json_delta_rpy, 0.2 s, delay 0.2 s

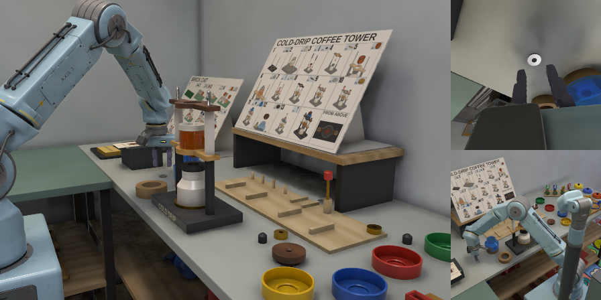R 519 308 846, 0 0 -100, 83 -56 0, 31. Camera 115 -840 1146, 48 85 -21, 87 -49 0

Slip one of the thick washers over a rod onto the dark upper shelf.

{"arm": {"position": {"x": 1.6, "y": -2.0, "z": -11.6}}}
